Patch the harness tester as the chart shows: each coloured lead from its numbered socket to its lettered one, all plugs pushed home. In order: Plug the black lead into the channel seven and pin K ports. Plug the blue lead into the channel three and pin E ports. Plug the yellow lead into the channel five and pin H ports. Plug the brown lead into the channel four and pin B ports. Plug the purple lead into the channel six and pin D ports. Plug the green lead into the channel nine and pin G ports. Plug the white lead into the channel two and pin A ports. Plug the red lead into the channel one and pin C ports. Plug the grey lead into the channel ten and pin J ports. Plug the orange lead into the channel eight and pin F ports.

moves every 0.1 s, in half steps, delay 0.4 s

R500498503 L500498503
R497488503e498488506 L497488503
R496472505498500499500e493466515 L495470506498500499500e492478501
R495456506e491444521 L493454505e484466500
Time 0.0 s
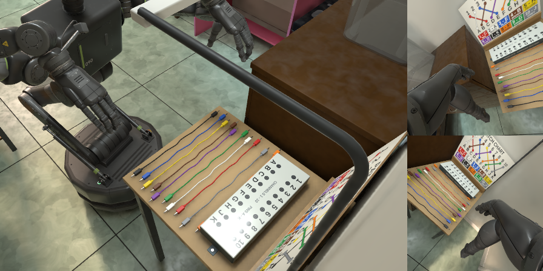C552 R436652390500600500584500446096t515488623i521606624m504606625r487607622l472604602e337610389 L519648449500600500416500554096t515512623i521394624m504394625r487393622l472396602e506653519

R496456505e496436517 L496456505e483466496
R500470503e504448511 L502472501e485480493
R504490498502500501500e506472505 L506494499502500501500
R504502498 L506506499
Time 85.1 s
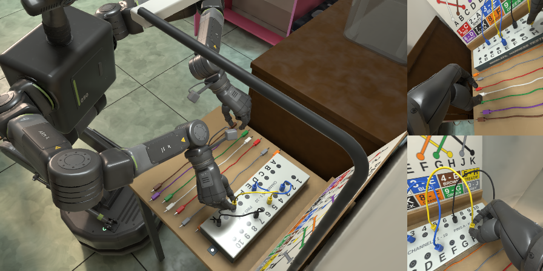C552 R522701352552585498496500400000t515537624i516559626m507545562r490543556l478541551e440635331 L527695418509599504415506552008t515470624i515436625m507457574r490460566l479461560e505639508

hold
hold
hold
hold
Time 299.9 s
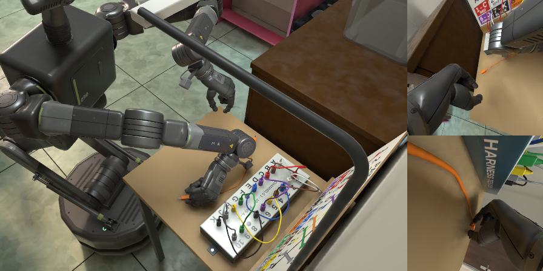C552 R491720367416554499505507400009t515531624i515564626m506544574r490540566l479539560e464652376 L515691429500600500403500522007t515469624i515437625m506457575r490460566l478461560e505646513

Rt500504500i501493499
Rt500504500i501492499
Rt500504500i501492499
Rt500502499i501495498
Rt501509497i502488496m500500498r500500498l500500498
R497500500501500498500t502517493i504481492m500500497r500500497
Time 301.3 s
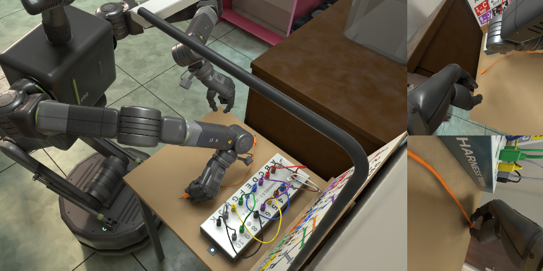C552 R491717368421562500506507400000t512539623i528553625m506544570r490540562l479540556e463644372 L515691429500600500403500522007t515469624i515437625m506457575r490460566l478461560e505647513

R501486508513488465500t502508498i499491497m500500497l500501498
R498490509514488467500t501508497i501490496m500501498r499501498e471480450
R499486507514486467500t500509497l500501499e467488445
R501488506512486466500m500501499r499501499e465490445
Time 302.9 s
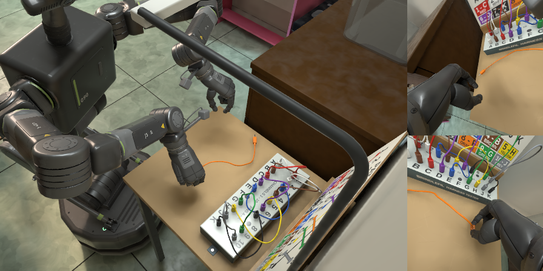C552 R496708376506598518551513415001t509535624i516556625m506545563r490543556l478542551e436625331 L515691429500600500403500522007t515469624i515437625m506457575r490460566l478461560e505647513

R499494504511490473500t502509497i501491497 L536522478539502493500
R499496504506492479500e476542473 L536524478540502492500
R500494503 L536524481540502492500
R497496503501498496500 L536526481538502492500
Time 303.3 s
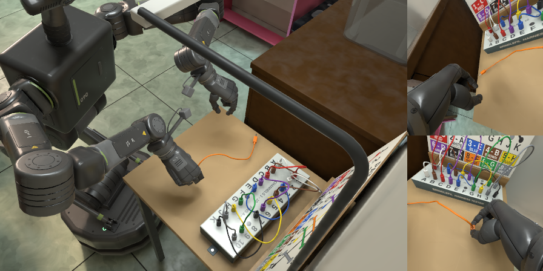C552 R497706378527592528562506422001t509535624i516556625m506545563r490543556l478542551e429628324 L519693428502599511403499523007t515469624i515437625m506457575r490460566l478461560e506646507

R499498502 L538528482538502492500
L538528482539502493500
L536528481540504492500
L536526481540504492500
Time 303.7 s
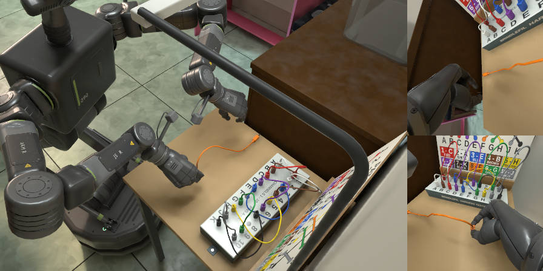C552 R498705379538586535567500425001t508535623i516556625m506545563r490543556l478542551e424636319 L527698424507592538403497524007t515469624i515437625m506457575r490460566l478461560e508644491

L538526482538504492500e480514420
R499498502 L537526483538502492500e475516423
L529522487531502494500
L520516491522502495500
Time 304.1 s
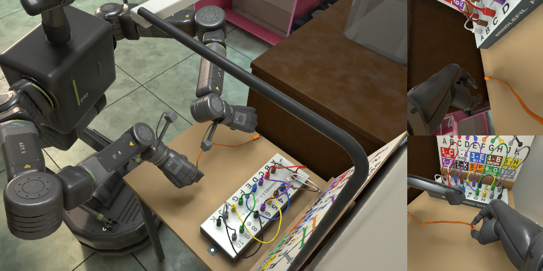C552 R498705379539585535567500426001t508535623i516556625m506545563r490543556l478542551e424636319 L535704421511577562403495524007t515469624i515437625m506457575r490460566l478461560e506646474

L511508496511502496500
hold
hold
hold
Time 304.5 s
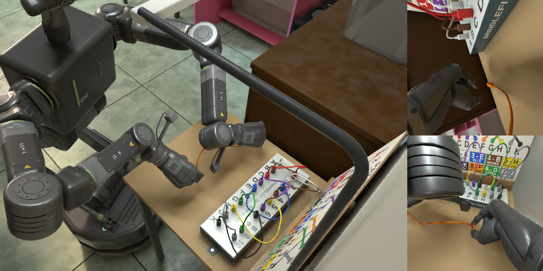C552 R498705378539585535567500426001t508535623i516556625m506545563r490543556l478542551e424636318 L542708418515558580403493524007t515469624i515437625m506457575r490460566l478461560e502650459

hold
hold
R499498504 L501498506
hold
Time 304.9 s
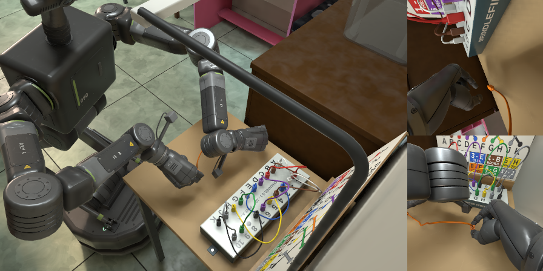C552 R498705379539585535567500426001t508535623i516556625m506545563r490543556l478542551e424636318 L544709417517553583403493524007t515469624i515437625m506457575r490460566l478461560e501651456

hold
R500498503
hold
hold
L499498504500508500500
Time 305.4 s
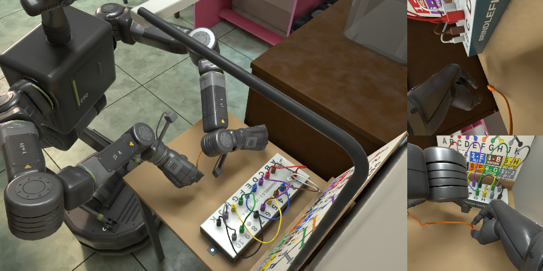C552 R498705379539585535567500426001t508535623i516556625m506545563r490543556l478542551e424636319 L544709418517554583403493524007t515469624i515437625m506457575r490460566l478461560e501651456

L498498506500516500500
L497498510500526500500
L496498512500532500500
L496498515500536500500
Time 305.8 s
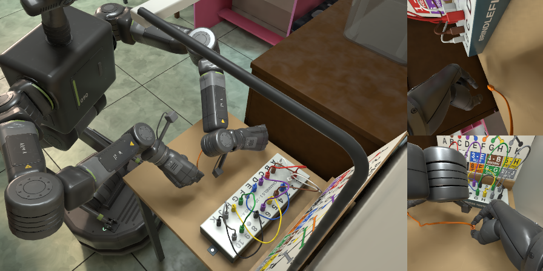C552 R498706379539585535567500426001t508535623i516556625m506545563r490543556l478542551e424636319 L544709418517554583403493525007t515469624i515437625m506457575r490460566l478461560e501651456

L496498515500538500500
L496498515499538502500e512476551
L496500515499538502500e511478553
L496498515500538500500e508478553
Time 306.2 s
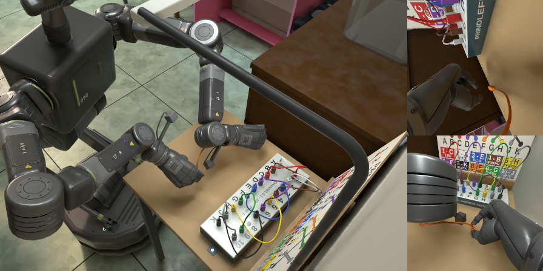C552 R498705379539585535567500426001t508535623i516556625m506545563r490543556l478542551e424636319 L544710419533553578410493543007t515469624i515437625m506457575r490460566l478461560e503649463

L496498515500538500500
R499496502 L496496515500536500500
L496500515500536500500
L498498512499530502500
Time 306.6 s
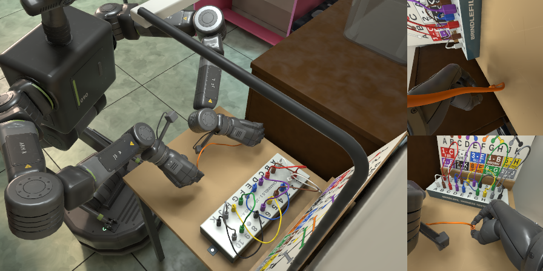C552 R498706379539585535567500426001t508535623i516556625m506545563r490543556l478542551e424636319 L544710421553554566425493566007t515469624i515437625m506457575r490460566l478461560e506644474

L500498510499522502500
L498498506
L497498503
hold
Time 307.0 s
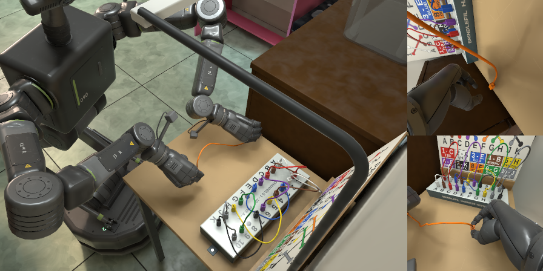C552 R498705379539585535567500426001t508535623i516556625m506545563r490543556l478542551e424636319 L544710423569553550445493583007t515469624i515437625m506457575r490460566l478461560e507641485

hold
hold
hold
hold
hold
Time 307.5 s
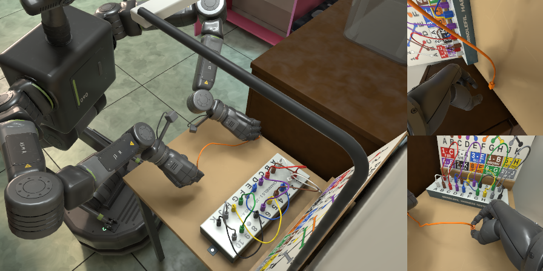C552 R498705379539585535567500426001t508535623i516556625m506545563r490543556l478542551e424636319 L545710424571554545451493587007t515469624i515437625m506457575r490460566l478461560e507640490

L499524502500502500500e502512491
L499548502501504498500e503526487
L499550502
L500530503
L497516507499502502500
L493508512497504500500e502516520
L493506512498506499500e501520527
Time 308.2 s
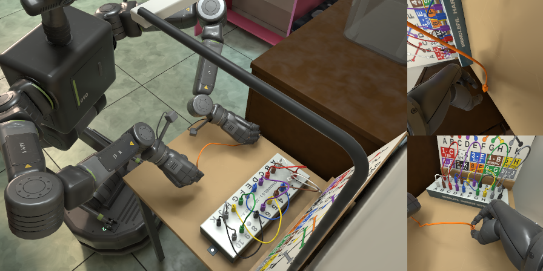C552 R498705379539585535567500426001t508535623i516556625m506545563r490543556l478542551e424636319 L545716423572553544452492587007t515469624i515437625m506457575r490460566l478461560e508642489

L492506509500506500500e501522521
L496500505
hold
L499500502
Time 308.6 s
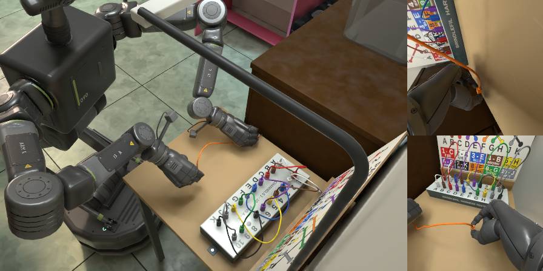C552 R498705379539585535567500426001t508535623i516556625m506545563r490543556l478542551e424636319 L544720425573554542454493588007t515469624i515437625m506457575r490460566l478461560e508646490

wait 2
Lt500496500i501504500
L499500502500498500500
Lt500496500i501505500
Lt500496500i501506500
Li501506499
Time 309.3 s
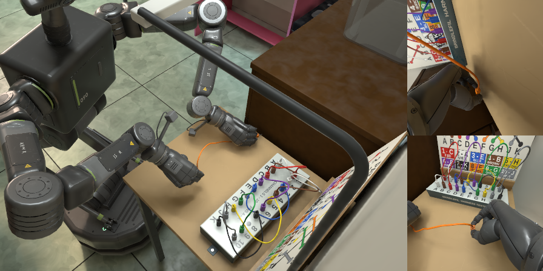C552 R498705379539585535567500426001t508535623i516556625m506545563r490543556l478542551e424636319 L544720425574554541456493589007t515469624i515437625m506457575r490460566l478461560e508649493

Lt499500500i501504499
Lt501493497i502510496m500500498r500500499l500500498
Lt502485495i503517494m500500497r500500497
L497490503497500507500t502481493i503520492m500500497l501500497
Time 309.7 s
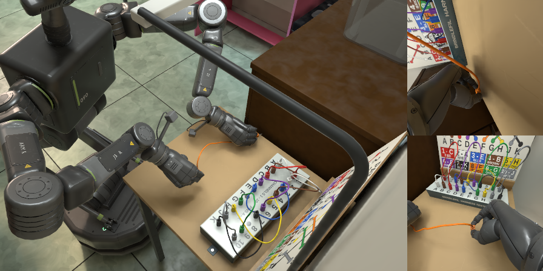C552 R498705379539585535567500426001t508535623i516556625m506545563r490543556l478542551e424636319 L544720425574554541455494589002t515465624i515439626m506457575r490460566l478461560e508649493

L496478502493500515500m500500497r500500497
R501492498500502500500 L495462496487498523500t501485495i503516494m500500497r500500497l501499497
R505488494500504500500 L493456489481494526500t501491497i502510497m500500497r500500497
R510484488500506500500 L497454482477488525500t501493498i502508498m500500497r500500497l500500498
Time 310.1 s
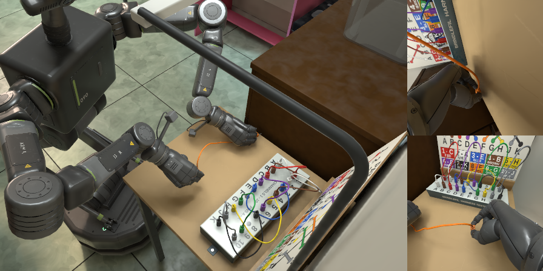C552 R498705379539585535567500426001t508535623i516556625m506545563r490543556l478542551e424636319 L544720425574554541455494589000t515464624i516441625m507457573r490460565l478461559e508649493

R514480483500506500500 L497462475474484523500i501509497m500500497r500500497l500500498
R515476481500506500500 L501464470471482520500m500500497l500500498e499488502
R517476483498506499500 L501468470471482520500m500500497r500499498l500499498
R515476484498506499500 L501466470472480519500
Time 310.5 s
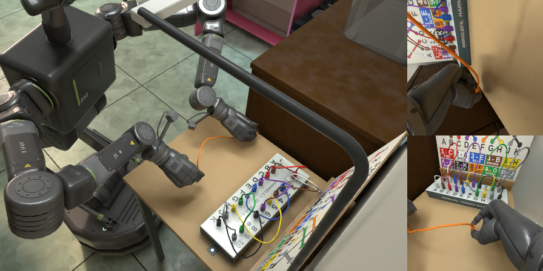C552 R498704378539585535566501425000t508535623i516556625m506545563r490543556l478542551e424636319 L542715424565567537454495589000t515464624i516442625m507456569r490460561l479460555e508645498

R515478484500508500500 L500470472472480519500t501492497m500499497r500499498l500499498
R515478481500508500500 L503468471472480519500
R515476481500508500500e499482504 L503470471472480519500
R515476481500506500500 L503468471472480519500i501508497r499498499
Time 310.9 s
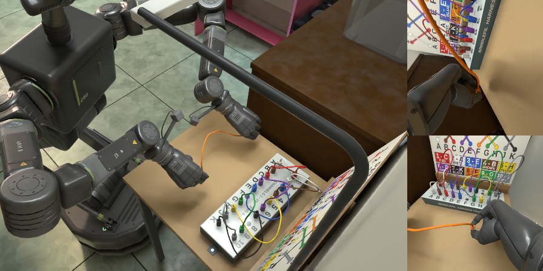C552 R502700375541585533562500422000t508535623i516556625m506545563r490543556l478542551e423634319 L542708418549582529444504583000t515464624i516442626m507456566r490460558l479460553e507642499

R515476484500506500500 L500470472472480519500
R514476483498508499500 L500468472472482519500
R514476483498508499500 L501470473472482519500e501500493
R517478483500508500500 L501470473471480520500
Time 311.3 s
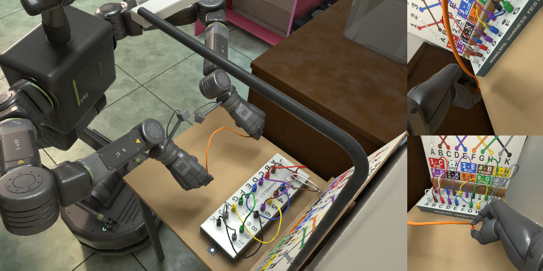C552 R505696371542585530558500419000t508535623i516556625m506545563r490543556l478542551e422631319 L542703412534592518432511572001t515464624i516442625m507455563r490459556l478459551e507643499

R517478483500506500500 L501470473471480520500
R514476483500506500500 L500470472472480519500
R514476483500506500500 L500470472472480519500
R515476481500508500500 L500470472472480519500
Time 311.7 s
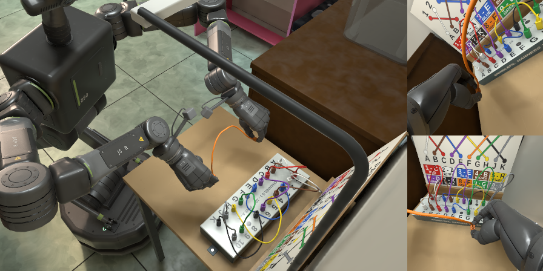C552 R509692367544585528554500416000t508535623i516556625m506545563r490543556l478542551e422629320 L542697405519598503421513560001t515464624i516442625m507455563r490457556l478459551e508644498

R517478483500508500500 L500472474472480519500
R515476484498508499500 L500472474470482517500
R515476484498506499500e504486508 L500472474470480517500e501506493
R517476483500506500500 L499472473472480519500
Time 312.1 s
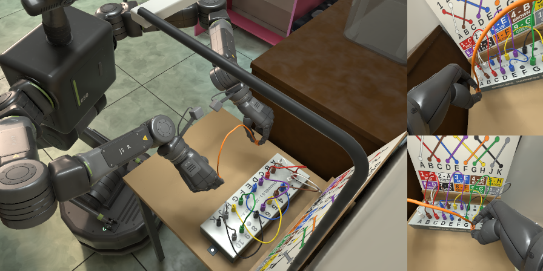C552 R512688363545585526550500413000t508535623i516556625m506545563r490543556l478542551e422627320 L542691398506599485412512545001t515464624i516442625m507455563r490457556l478459551e508645496

R518480478500506500500 L499472473472482519500
R529488467500506500500 L499480479477486515500
R545500457 L500484484484488510500
R557518449501502498500e523518506 L499490492492494506500
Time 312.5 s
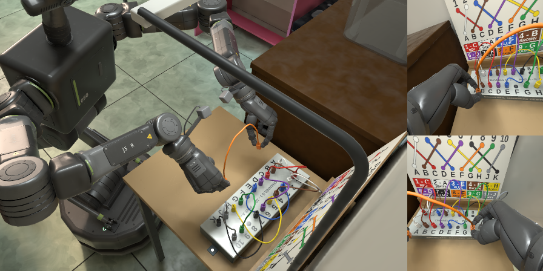C552 R516683359546585524546500411000t508535623i516556625m506545563r490543556l478542551e422626321 L542686392497594465405508530001t515464624i516442625m507455563r490457556l478459551e508647495

R557534446t503510497i502490496
R543554457t507512497i502488496
R524568473498500499500t507514496i502487495
R510566488t507516495i502485494
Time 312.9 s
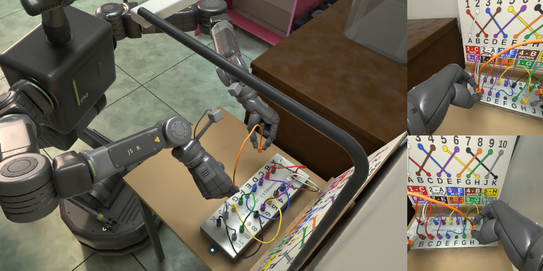C552 R522681352547586522542500409000t508535623i516556625m506545563r490543556l478542551e424626322 L542682386491586450402501519001t515464624i516442625m507455563r490457556l478459551e508648494

R504552495t506514496i502486495e515524504
R498534499t505509498i502491497
R496522499
hold
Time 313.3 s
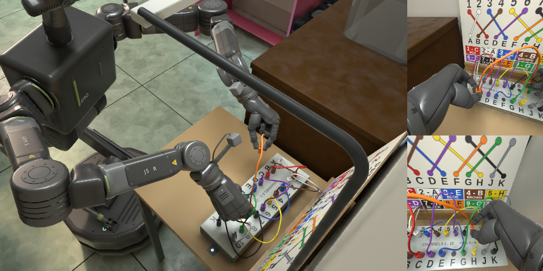C552 R532692343547585522542501409000t510535624i516556625m506545563r490543556l478542551e428633323 L542681386491585449402500518001t515464624i516442625m507455563r490457556l478459551e508649493

hold
hold
R497498500
hold
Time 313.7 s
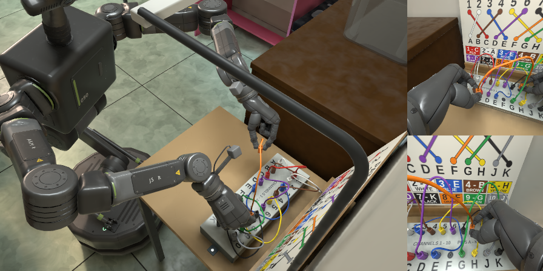C552 R532700342547585522542500409001t513535624i517556626m506545563r490543556l478542551e430636323 L542681386491585449402500518001t515464624i516442625m507455563r490457556l478459551e508649493

R497500497
R497500495
R498502496
R498502499
R499504502
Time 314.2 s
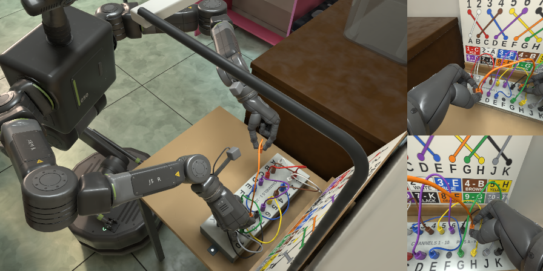C552 R532701342548585522542500409001t513535624i517556626m506545563r490543556l478542551e430637322 L542681386491585449402500518001t515464624i516442625m507455563r490457556l478459551e508649493

R499506502
R499510502
R499510502
Rt503512497i501489496
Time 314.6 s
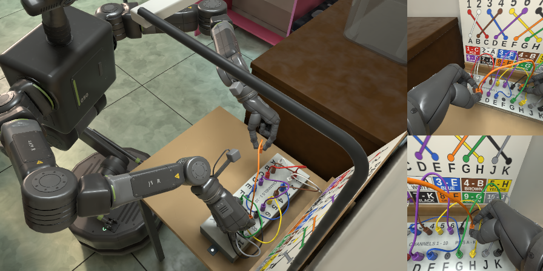C552 R532702341548585522542500409001t513535624i517556626m506545562r490543556l478542551e430637322 L542681386491585449402500518001t515464624i516442625m507455563r490457556l478459551e508649493

Rt502514496i501487495
Rt503516495i502485494
Rt503518494i503483493
Rt503521493i503481492
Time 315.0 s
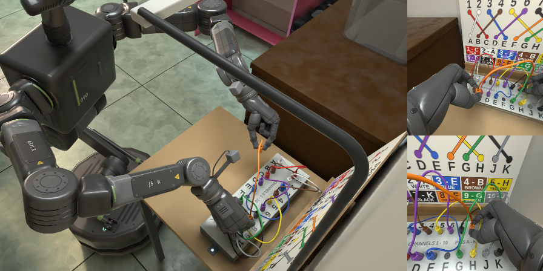C552 R532703341548585522542500409001t514534624i517556625m506545562r490543556l478542551e430638322 L542681386491585449402500518001t515464624i516442625m507455563r490457556l478459551e508649493

R497502500t503521492
R497494500
R498490499
R501492496
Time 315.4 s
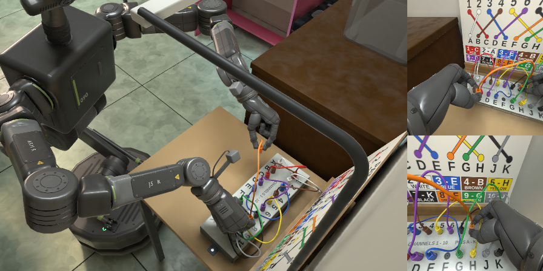C552 R532703341548585522542500409001t514535624i518556625m506545562r490543556l478542551e430638322 L542681386491585449402500518001t515464624i516442625m507455563r490457556l478459551e508649493

R501494496t504514496i502486495
R498502499t503509498i501490497
R497506500
R499510502t503510497
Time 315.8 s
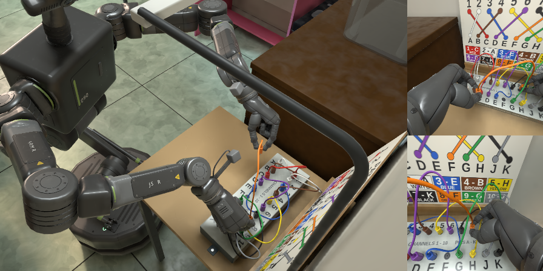C552 R532702341547585522542500409000t512536624i516556625m506545562r490543556l478542551e430638322 L542681386490586449402500518001t515464624i516442625m507455563r490457556l478459551e508649493

R499510502t503512497i502488496
Rt503514496i503487495
Rt503516495i503485494
Rt503518494i503483493
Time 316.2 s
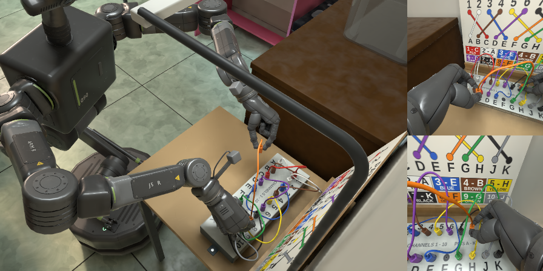C552 R532702340548585522542500409001t513535625i516556626m506545562r490543555l478542551e430638322 L542681386491585449402500518001t515464624i516442625m507455563r490457556l478459551e508649493

Rt503520493i502481492
Rt503522492i502479491
R499498502
R497492503
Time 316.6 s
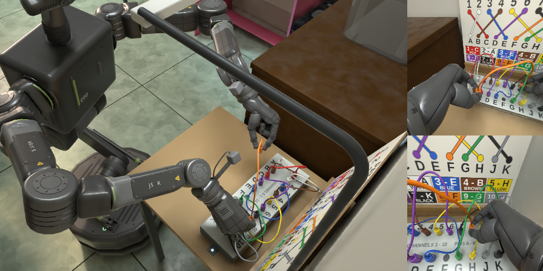C552 R532703340548585522542500409001t514535625i518556626m506545562r490543555l478542551e430639322 L542681386491585449402500518001t515464624i516442625m507455563r490457556l478459551e508649493

R494490508
R493492512t503519494i503482493e502488504
R495498509t503513496i502488496e506496505
R498506506t503511497i502490497e505500504
